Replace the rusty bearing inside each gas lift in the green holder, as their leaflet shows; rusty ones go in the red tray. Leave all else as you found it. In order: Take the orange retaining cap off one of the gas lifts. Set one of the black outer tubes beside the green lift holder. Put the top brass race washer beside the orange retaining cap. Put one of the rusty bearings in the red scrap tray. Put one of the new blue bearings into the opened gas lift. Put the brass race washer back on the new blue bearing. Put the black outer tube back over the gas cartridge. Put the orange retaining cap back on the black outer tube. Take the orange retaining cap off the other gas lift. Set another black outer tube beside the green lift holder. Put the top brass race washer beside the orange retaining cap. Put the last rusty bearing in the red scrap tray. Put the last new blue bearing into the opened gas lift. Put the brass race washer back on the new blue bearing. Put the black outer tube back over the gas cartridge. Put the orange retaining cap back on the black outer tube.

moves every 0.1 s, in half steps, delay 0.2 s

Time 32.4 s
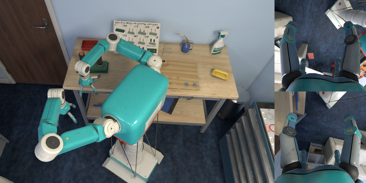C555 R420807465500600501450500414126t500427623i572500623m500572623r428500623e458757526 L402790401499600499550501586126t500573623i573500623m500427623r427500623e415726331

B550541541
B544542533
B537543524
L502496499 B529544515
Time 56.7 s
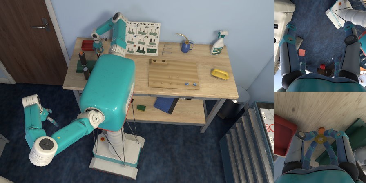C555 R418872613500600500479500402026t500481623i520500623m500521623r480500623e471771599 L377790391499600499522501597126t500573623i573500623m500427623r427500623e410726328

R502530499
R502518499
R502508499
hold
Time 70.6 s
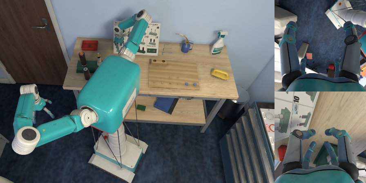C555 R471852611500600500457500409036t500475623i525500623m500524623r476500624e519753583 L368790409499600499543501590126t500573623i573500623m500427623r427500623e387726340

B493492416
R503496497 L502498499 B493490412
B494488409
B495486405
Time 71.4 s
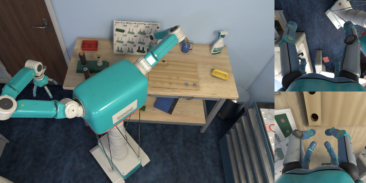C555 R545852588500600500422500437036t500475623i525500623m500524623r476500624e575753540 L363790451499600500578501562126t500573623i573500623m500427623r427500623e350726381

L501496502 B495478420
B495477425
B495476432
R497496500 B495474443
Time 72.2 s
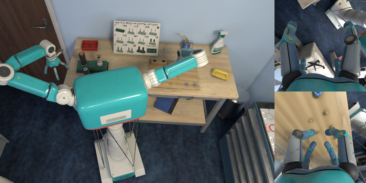C555 R593852544500600500404500472036t500475623i525500623m500524623r476500624e603753489 L373790488499600500596501527126t500573623i573500623m500427623r427500623e334726428

R497496500 L499498496 B495468483
R498498501
hold
L500496497
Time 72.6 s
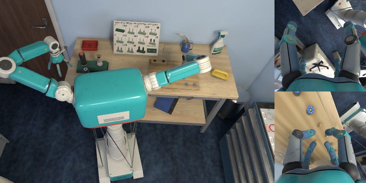C555 R600852534500600500402500480036t500475623i525500623m500524623r476500624e606753478 L376790494499600500598501520126t500573623i573500623m500427623r427500623e332726438

hold
hold
hold
R511512501t500497500i503500500m500503500r497500500 L500498500 B500500500
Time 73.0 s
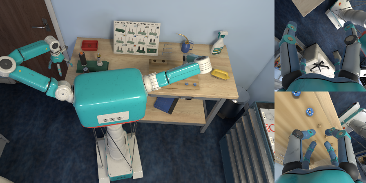C555 R601852533500600500402500480036t500475623i525500623m500524623r476500624e606753477 L377790495499600500598501519126t500573623i573500623m500427623r427500623e332726439

R523526502t500493500i507500500m500507500r492500500
R532544510
R548554502 L503496500
R557558494501502502500 L508494494
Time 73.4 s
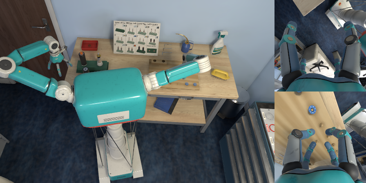C555 R602855536500600499402500479041t500472623i527500623m500527623r473500624e606755481 L376790495499600500598501520126t500573623i573500623m500427623r427500623e332726439

R551558502
R534546511 L498500501
R520528509
R511512501 L497496497
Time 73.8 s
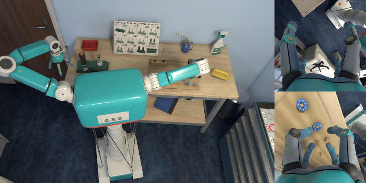C555 R614868535499600500402499481049t500468623i531500623m500531623r468500624e607764484 L377790495499600501598501519126t500573623i573500623m500427623r427500623e332726440

hold
R502496499502500499500 L501496494
R500496503
hold
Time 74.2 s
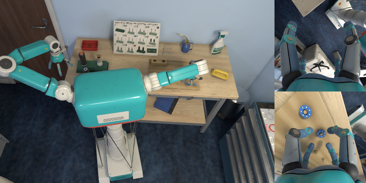C555 R617872535500600500402499481050t500468623i531500623m500531623r468500624e607768485 L377790495499600500598501519126t500573623i573500623m500427623r427500623e332726439

hold
hold
R496510498t500502499i498500499m500498499r503500499
R492526496t500508498i490500497m500489497r511500497
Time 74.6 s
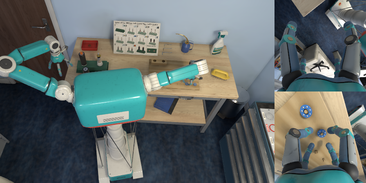C555 R617872536500600500402500481050t500468623i531500623m500531623r468500624e607768485 L377790495499600500598501519126t500573623i573500623m500427623r427500623e332726439

R493532495t500504500i497500500m500496500r504500500
R497528497t500505499i493500498m500493498r508500498
R499514498t500512496i483500494m500483494r518500493
Rt500502500i497500500m500497500r503500500
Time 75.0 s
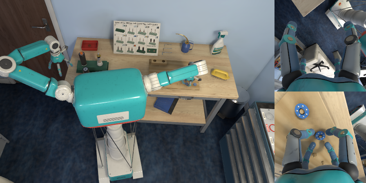C555 R616877535500600500402500481038t500474622i526500622m500525622r474500622e607771486 L377790495499600500598501519126t500573623i573500623m500427623r427500623e332726439

Rt500496502i506500503m500506503r493500503
Rt500492503i510500504m500511504r489500504
R502498499t500502501i500500502m500500502r500500502
Rt500512500i489500500m500489500r511500500
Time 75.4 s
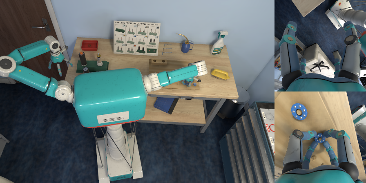C555 R615879535500600500402500481030t500477622i521500621m500520622r479500622e607773487 L377790495499600500598501519126t500573623i573500623m500427623r427500623e332726439

Ri487500500
Rt500504498i493500497m500493497r507500497
Rt500506496i490500494m500488494r511500494
Rt500511494i484500491m500483491r516500491
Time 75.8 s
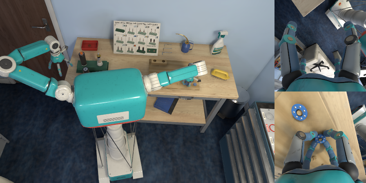C555 R616879535500600500402500481022t500483624i518500624m500518624r482500624e607773487 L377790495499600500598501519126t500573623i573500623m500427623r427500623e332726439

Ri485500493
Rr515500493
R499492498
R500476500
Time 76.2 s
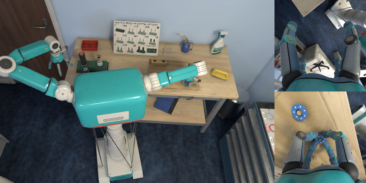C555 R616880535500600500402500481020t500484622i517500622m500517623r483500622e607773487 L377790495499600500598501519126t500573623i573500623m500427623r427500623e332726439

R500456500
R492434499
R482418500
R469412500
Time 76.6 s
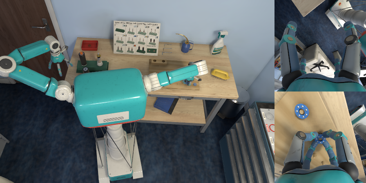C555 R615875535500600500402500481020t500484622i517500622m500517623r483500622e607770485 L377790495499600500598501519126t500573623i573500623m500427623r427500623e332726439

R457412501
R447414502
R440418500
R436422501
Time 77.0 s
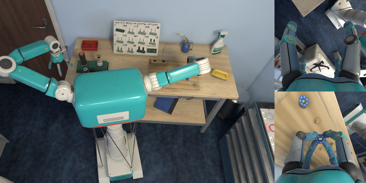C555 R609857535500600501402500481020t500484622i517500622m500517623r483500622e606757480 L377790495499600500598501519126t500573623i573500623m500427623r427500623e332726439

R433424500
R429428501
R427430503
R426432501
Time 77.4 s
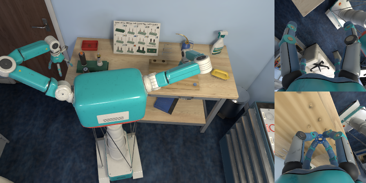C555 R595840536500600500402500481020t500484622i517500622m500517623r483500622e605749475 L377790495499600500598501519126t500573623i573500623m500427623r427500623e332726439

R425434499
R425438499
R426442501498498501500
R442454501
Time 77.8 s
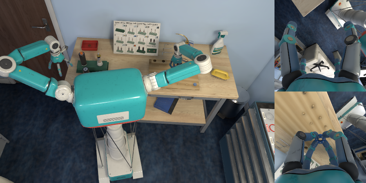C555 R578826536500600500402500481020t500484622i517500622m500517623r483500622e604747473 L377790495499600500598501519126t500573623i573500623m500427623r427500623e332726439

R459468500
R479482499
hold
hold
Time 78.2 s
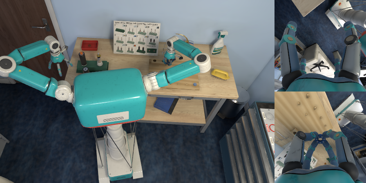C555 R565816536500600500402500480020t500484622i517500622m500517623r483500622e604749477 L377790495499600500598501519126t500573623i573500623m500427623r427500623e332726439

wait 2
R499496498 L499496498
B500499504
B500499512
B500499522
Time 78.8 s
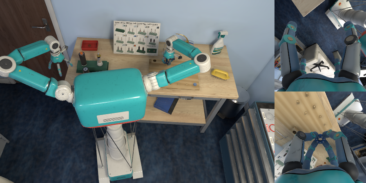C555 R565816536500600500402500480020t500484622i517500622m500517623r483500622e604749478 L377790495499600500598501519126t500573623i573500623m500427623r427500623e332726439

R499498498 B500500531
L499498496 B500501539
L499498498 B500501546
R498496501 B500502553
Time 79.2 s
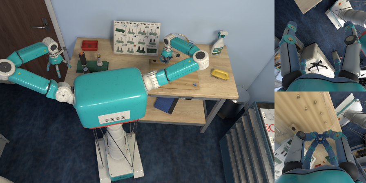C555 R560816541500600500403500475020t500484622i517500622m500517623r483500622e603749485 L374790490499600500597501524126t500573623i573500623m500427623r427500623e333726432

B500503559
B501505565
R500498500 L499498498 B501506571
B501507576
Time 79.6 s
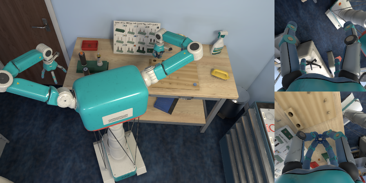C555 R544815555500600500408500461020t500484622i517500622m500517623r483500622e595749505 L369790476499600500592501538126t500573623i573500623m500427623r427500623e336726412

B500509579
R499496498 B500510579
B501513580
B501515582
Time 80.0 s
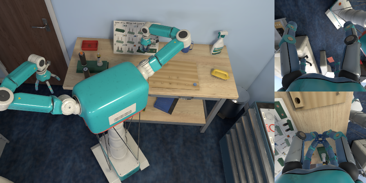C555 R518816570500600500419500442020t500484622i517500622m500517623r483500622e579749533 L364790455499600500582501557126t500573623i573500623m500427623r427500623e346727386

Rt500510495i486499493r514499493 L497498500 B501516582
Ri486499493r514499493 B501518581
Ri486499493r514499493 B501520574
Ri486499493r514499493 B501522567
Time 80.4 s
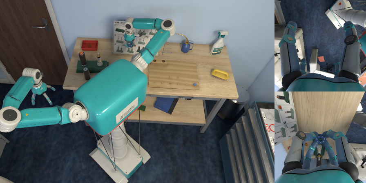C555 R486815580500600500435500424020t500484622i517500622m500517623r483500622e554750559 L364790431499600500565501576126t500573623i573500623m500427623r427500623e364727359

Ri486499493r514499493 B500524565
Ri486499493r514499493 B500525561
Ri486499493r514499493 B499527556
Ri486499493r514499493 B499528548
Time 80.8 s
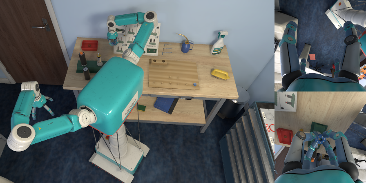C555 R454815583500600500454500411020t500484622i517500622m500517623r483500622e525750578 L369790410499600500547501588126t500573623i573500623m500427623r427500623e385727340

R503498500i486499493r514499493 B499530545
Ri486498494r514498493 B498531537
Ri486498494r514498494 B497532526
Ri486498494r514498494 B497533526
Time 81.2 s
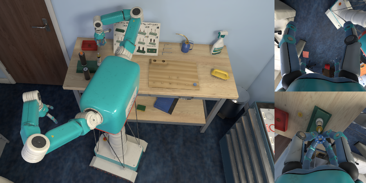C555 R430816580500600500470500405020t500483622i517500622m500517623r483500622e501749587 L376790396499600499531501595126t500573623i573500623m500427623r427500623e403727330

R504496499i486498493r514498493 B497534518
Ri486498493r515498493 L497498500 B497535506
Ri486498493m499484492r515498493
R506496501i486498493m499484492r515498493
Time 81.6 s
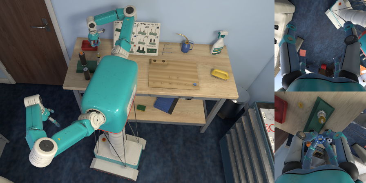C555 R421816578500600500476500403020t500483622i517500623m500517623r483500623e491749590 L378790391499600499525501597126t500573623i573500623m500427623r427500623e410727327

Ri486498493m499484492r515498493
Ri486498493m499484492r515498493
Ri486498493m499484492r515498493
Ri486498493m499484492r515498493
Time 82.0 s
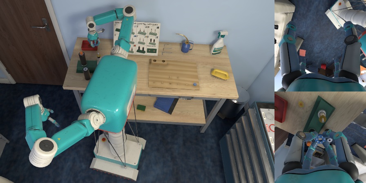C555 R421815578500600500476500403020t500483622i517500623m500517623r483500623e490749590 L378790391499600499524501597126t500573623i573500623m500427623r427500623e410727327

Ri486498493m499484492r515498493
Ri486498493m499484492r515498493 L503496500
Ri486498493m499484492r515498493
R500498500i486498493m499484492r515498493 L500498500 B500500500
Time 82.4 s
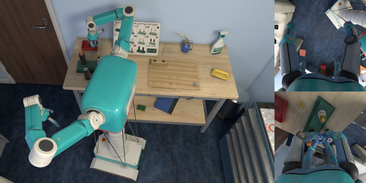C555 R420816578500600500476500403020t500483622i517500623m500517623r483500623e490749590 L378790391499600499524501597126t500573623i573500623m500427623r427500623e410727327

R513510500i486498493m499484492r515498493
R521526501i486498493m499484492r515498493
R520530496500498500500i486498493m499484492r515498493 L508496494500498500500
R516528495i486498493m499484492r515498493 L515494490
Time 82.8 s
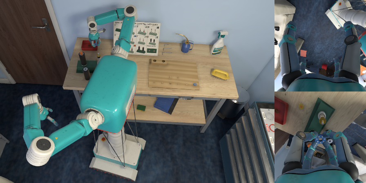C555 R422817579500600500475500403020t500483622i517500623m500517623r483500623e492748589 L376790392500600499526501597126t500573623i573500623m500427623r427500623e407727328

R509526498i486498493m499484492r515498493 L505498496
R501522502i486498493m499484492r515498493
R500520500500502500500i486498493m499484492r515498493 L494498502500502500500
R503518497i486498493m499484492r515498493
